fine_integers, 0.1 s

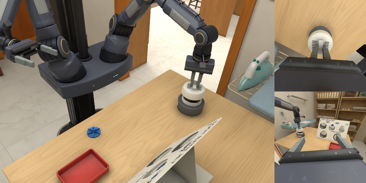R 245 -318 1132, 91 40 -7, 40 -90 13, 110. L 600 164 982, 0 0 -100, -85 -53 0, 15. Base. Camera 1019 -581 1591, -56 54 -63, 68 74 3
24539,-31810,113230,-20918,-5854,-20033,11000,59972,16440,98218,-27499,15164,31,1521,0,0,0

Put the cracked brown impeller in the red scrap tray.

25307,-31745,112973,-20996,-5947,-19829,11000,59955,16842,98613,-27696,14805,41,0,4,-8,-5
